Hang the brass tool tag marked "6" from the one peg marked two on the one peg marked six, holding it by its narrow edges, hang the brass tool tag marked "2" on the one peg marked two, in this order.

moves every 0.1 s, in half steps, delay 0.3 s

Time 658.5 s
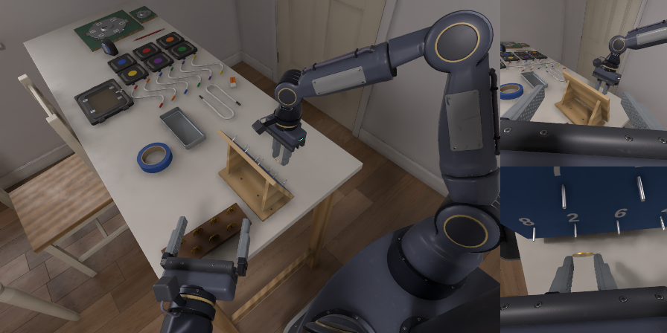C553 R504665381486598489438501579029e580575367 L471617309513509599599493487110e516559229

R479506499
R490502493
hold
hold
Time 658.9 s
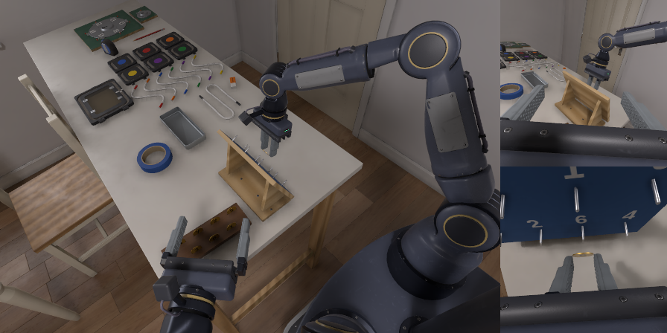C553 R496666388487598488438501579029e573580370 L471618310513509599599493487110e517559229

hold
hold
hold
hold
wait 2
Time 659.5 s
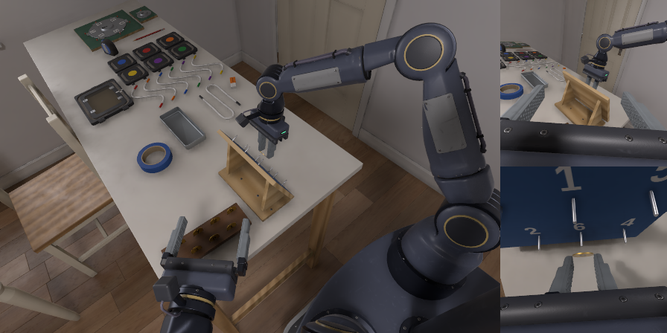C553 R495667388486598489438501579029e572581370 L471618309513509599599493487110e517559229

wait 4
R500500497
R497500494
R495502493
R495502493
R497502494
R497500494
R496502496
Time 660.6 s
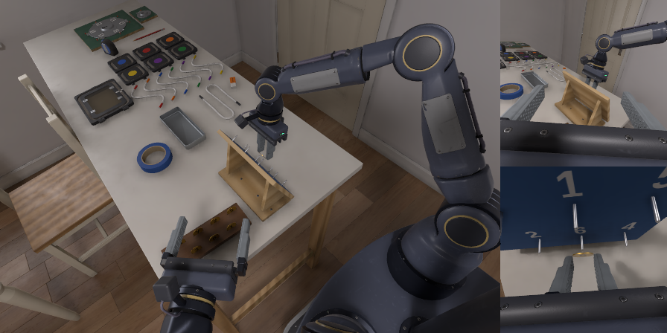C553 R494667387487598489438501579029e571581370 L471618309513509599599493487110e517559229

R496502496
R494504492
R491504489
R490506488
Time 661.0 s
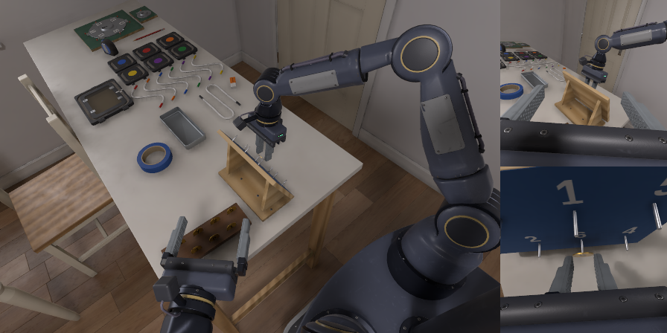C553 R493668386487598489438501579029e570581370 L471618309513509599599493487110e517559229

R491506489
R495502493
hold
hold
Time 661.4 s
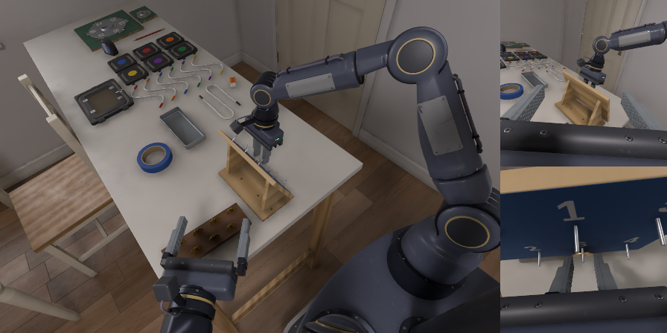C553 R490669384486598489438500579029e568582370 L471618309513509599599493487110e517559229

R501498499500500500513
hold
hold
hold
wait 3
